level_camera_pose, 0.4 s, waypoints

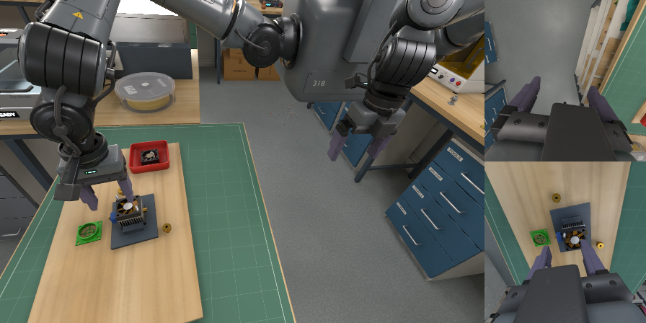R -247 412 289, 0 100 0, 94 0 34, 59. L 286 339 396, 0 100 0, -99 0 -15, 94. Base. Camera 520, 5 70 71, 100 -7 0
R438603322500600500594500534059 L572585349500600500401500485094 B500500500

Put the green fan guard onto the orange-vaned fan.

R423608316
